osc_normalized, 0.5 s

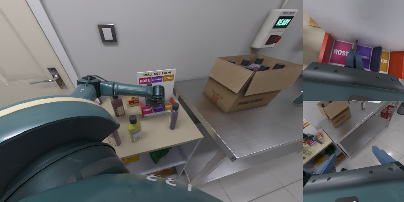R 225 -468 410, 74 34 -59, 40 -92 -3, 110. L 480 403 56, 31 45 -84, 83 -56 0, 3. Base. Head 42 39. Camera 93 58 511, 57 52 -63, 67 -74 0

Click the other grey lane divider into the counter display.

[0.000, 0.000, 0.000, 0.000, 0.000, 0.000, -1.00, -0.005, 0.000, -0.138, 0.000, 0.000, 0.000, 1.00, 0.000, 0.000, 0.000, 0.000, 0.000]
